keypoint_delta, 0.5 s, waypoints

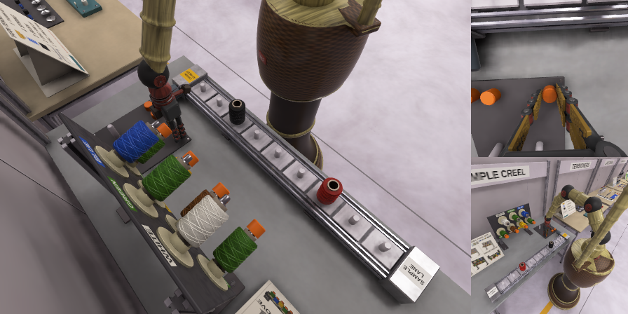R -232 787 565, 1 100 1, 66 0 -75, 32. Base. Camera 820, -2 86 50, 100 2 0

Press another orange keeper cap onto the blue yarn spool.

R500474500509500490491500510 B500500500
